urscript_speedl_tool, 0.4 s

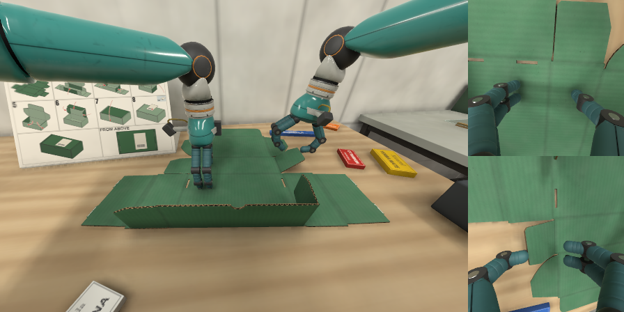R 156 220 369, -22 98 0, -97 -22 -1, 48, tips 0 -33 129, 12 32 131, -12 32 130. L -70 251 320, 0 100 -1, -1 1 100, 80, tips 0 49 145, 12 -48 147, -12 -48 147. Base. Head 0 33. Camera 270, 0 54 84, 100 0 0

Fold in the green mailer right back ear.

speedl(in_tool([-0.002, 0.025, -0.025, 0.00, 0.00, 0.00]), a=5) # right
rq_move(172) # right
set_thumb([0.000, -0.003, 0.002]) # right
set_index([0.000, 0.000, 0.000]) # right
set_middle([0.000, 0.000, 0.000]) # right
speedl(in_tool([0.000, 0.000, 0.000, 0.00, 0.00, 0.00]), a=5) # left
rq_move(123) # left
set_thumb([0.000, 0.000, 0.000]) # left
set_index([0.000, 0.000, 0.000]) # left
set_middle([0.000, 0.000, 0.000]) # left
set_base([0.000, 0.000, 0.000])
set_head([0.00, 0.00])
